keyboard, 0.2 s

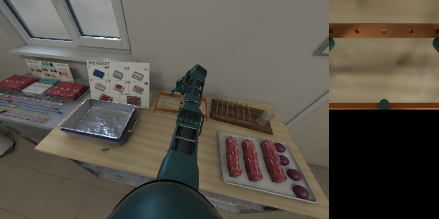R 113 536 574, 0 100 0, 75 0 -66, 145, tips 0 -84 152, 72 41 153, -66 38 155. Base. Head 0 47. Camera 614, 0 73 68, 100 0 0

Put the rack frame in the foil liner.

> r20 z2 thumb 0 1 1 middle -3 1 -2
